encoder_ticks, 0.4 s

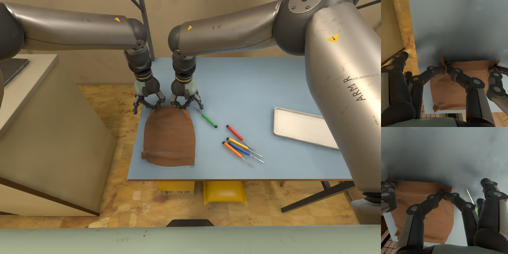R joints 106 -4 -129 68 -53 28 -118, 616 27 34, 3 6 -100, 26 -97 -5, 0, tips 0 -11 145, 23 78 145, 0 4 147, -23 78 145. L joints 106 18 -127 76 -60 26 -120, 614 148 33, -5 -6 -100, 2 -100 6, 0, tips 0 11 143, 23 -77 145, 0 -6 143, -23 -78 145. Torso joints 682. Base. Camera 129 0 578, 57 -1 -82, -1 -100 0
3254,2002,586,2823,1442,2361,710,0,0,-11,145,23,78,145,0,4,147,-23,78,145,3251,2253,603,2915,1361,2345,687,0,0,11,143,23,-77,145,0,-6,143,-23,-78,145,682,0,0,2048

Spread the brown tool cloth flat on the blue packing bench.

3249,2001,583,2819,1445,2359,709,0,0,3,139,23,77,145,0,-17,136,-23,77,146,3246,2251,601,2908,1365,2344,685,0,0,-10,131,23,-78,145,0,22,125,-23,-78,145,682,0,0,2048
